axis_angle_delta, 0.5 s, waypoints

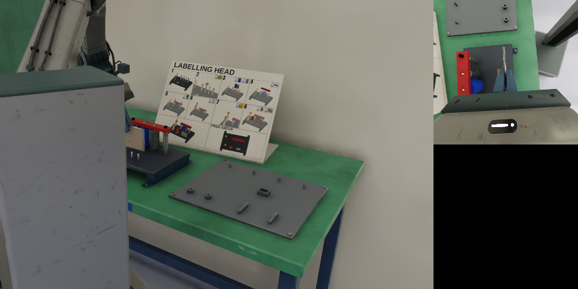R 402 -357 131, -47 -19 -86, -37 93 -1, 3. Base. Camera -563 118 497, 72 -60 -36, -62 -78 5

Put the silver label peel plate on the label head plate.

position: 0.0 0.1 -0.5; rotation: 0.85 -0.10 -0.51 0.4; gripper: 0.0
base: 0.0 0.0 0.0
